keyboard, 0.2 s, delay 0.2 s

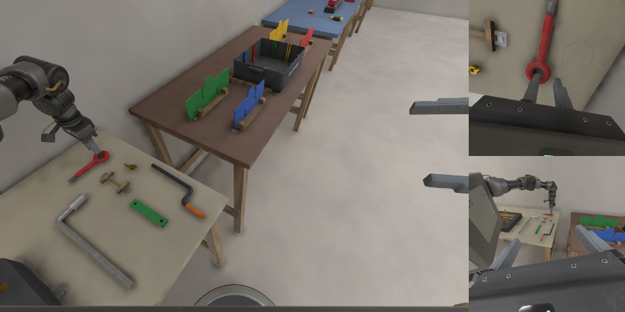R 270 202 194, -93 24 28, 23 -20 95, 110. L -515 549 489, -1 100 -1, -87 0 50, 28. Base. Head 0 50. Camera 592, 0 77 64, 100 0 0

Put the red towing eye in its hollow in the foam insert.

L> d1 f10 s1
